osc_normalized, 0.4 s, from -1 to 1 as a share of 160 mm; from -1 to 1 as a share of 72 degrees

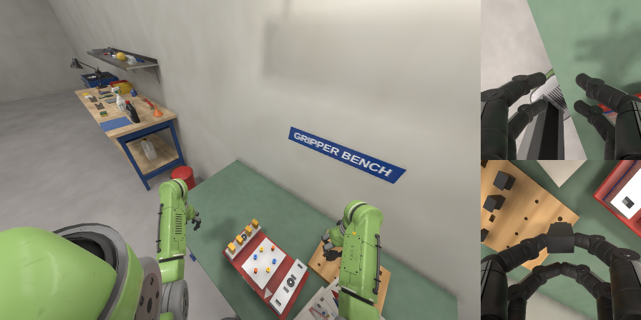R 487 -237 212, 2 -1 -100, -22 98 -1, 23, tips 18 -20 145, 18 20 146, -18 5 141, -18 -5 141. L 376 367 209, 0 0 -100, 71 -71 0, 33, tips 18 24 147, 18 -25 147, -18 -25 147, -18 25 146. Base. Camera 114 28 904, 72 25 -64, 33 -94 0

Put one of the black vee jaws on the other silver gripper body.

[-0.388, 0.441, 0.146, 0.001, 0.002, -0.364, 0.87, 0.000, 0.000, 0.000, 0.000, 0.000, 0.000, 0.000, 0.000, 0.000, 0.000, 0.000, 0.000, -0.002, 0.001, 0.000, 0.000, 0.000, 0.000, 0.49, 0.000, 0.000, 0.000, 0.000, 0.000, 0.000, 0.000, 0.000, 0.000, 0.000, 0.000, 0.000, 0.000, 0.000, 0.000]
